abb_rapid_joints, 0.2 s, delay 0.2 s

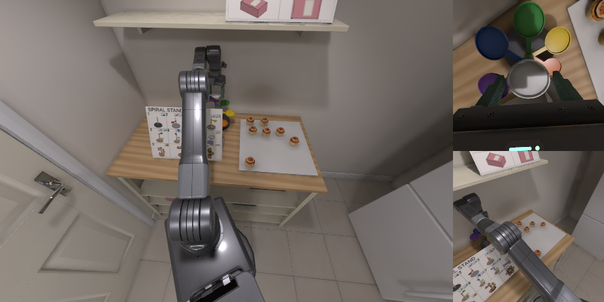R joints 21 70 14 0 96 -147, 738 -337 1075, 0 0 -100, -81 -58 0, 79. Torso joints 541. Base. Head -24 50. Camera -96 -33 1578, 58 -26 -77, -41 -91 0
MoveAbsJ [21.5,70.2,14.0,0.1,95.6,-147.3], vmax, fine, tool0;
g_MoveTo 78.9;
Set_torso [541.1];
Set_base [0.0,0.0,0.0];
Set_head [-24.1,50.0];

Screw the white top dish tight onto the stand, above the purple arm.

MoveAbsJ [21.5,70.2,13.9,0.1,95.9,-146.9], vmax, fine, tool0;
g_MoveTo 72.0;
Set_base [-0.1,-0.1,0.0];
Set_head [-24.2,49.9];
